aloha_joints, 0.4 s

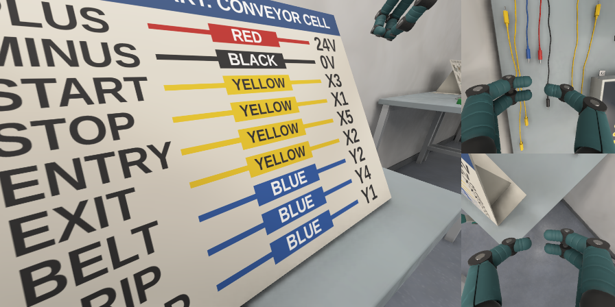R joints 111 69 -70 61 112 -93 32, 621 -297 1041, 7 31 -95, 98 -19 1, 17, tips 0 -18 129, 12 16 130, -12 16 130. L joints 113 77 -98 52 125 -86 22, 590 449 955, 1 -24 -97, -90 -42 10, 17, tips 0 18 130, 12 -17 131, -12 -16 130. Torso joints 417. Base. Head 0 23. Camera 194 0 984, 92 0 -39, 0 -100 0
[1.977, 1.341, -1.719, 0.909, 2.184, -1.505, 0.388, 0.13, 0.000, 0.018, 0.130, 0.012, -0.017, 0.131, -0.012, -0.016, 0.130, 1.946, 1.204, -1.219, 1.072, 1.946, -1.631, 0.553, 0.14, 0.000, -0.018, 0.129, 0.012, 0.016, 0.130, -0.012, 0.016, 0.130, 0.417, 0.000, 0.000, 0.000, 0.001, 0.401]

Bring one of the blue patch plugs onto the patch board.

[1.976, 1.342, -1.719, 0.909, 2.185, -1.505, 0.386, 0.14, 0.000, 0.018, 0.130, 0.012, -0.017, 0.130, -0.012, -0.017, 0.131, 1.947, 1.204, -1.219, 1.075, 1.946, -1.631, 0.555, 0.14, 0.000, -0.018, 0.130, 0.012, 0.017, 0.130, -0.012, 0.017, 0.130, 0.417, 0.047, -0.032, 0.015, 0.001, 0.401]
